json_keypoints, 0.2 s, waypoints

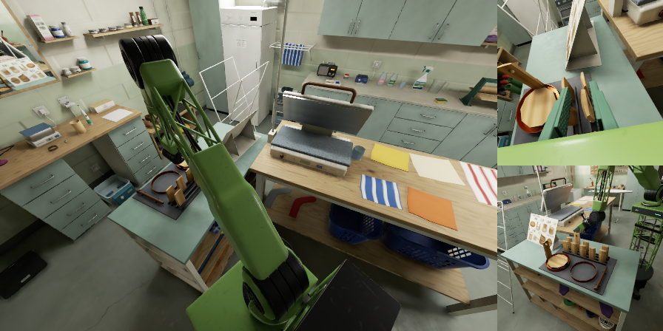R 847 -214 225, 32 -75 -59, -92 -39 0, 32. Base. Camera 2 141 952, 54 -47 -69, -66 -75 0
{"arm": {"points": [808.7, -124.3, 294.8, 870.6, -203.7, 224.5, 822.6, -224.0, 224.5]}, "base": [0.0, 0.0, 0.000]}

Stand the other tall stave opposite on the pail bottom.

{"arm": {"points": [808.6, -125.9, 251.6, 870.4, -204.0, 179.8, 822.6, -224.6, 179.9]}, "base": [0.2, 0.1, 0.000]}
